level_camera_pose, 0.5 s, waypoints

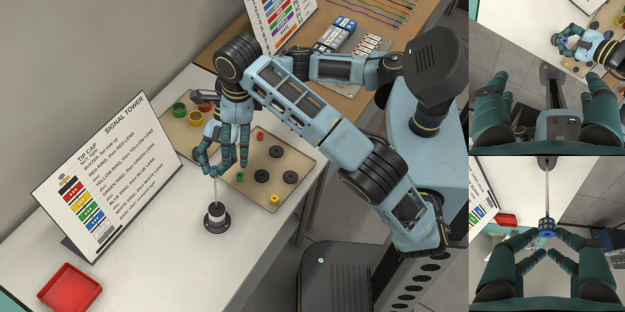R -55 1038 706, -24 77 -60, 93 0 -37, 19, tips 18 -17 132, 19 18 131, -19 8 129, -19 -9 129. L 7 816 642, 0 100 0, 9 0 100, 112, tips 19 66 131, 19 -66 131, -19 -66 131, -19 66 131. Base. Camera 1331, 0 81 59, 100 0 0
R486760427476577440593500463019t500500500i500500500m500500500r500500500 L502704411500600500509500600112t500500500i500500500m500500500r500500500 B500500500

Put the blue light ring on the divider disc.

R486787426476577440593500463005t500507498i500490497 L502704410
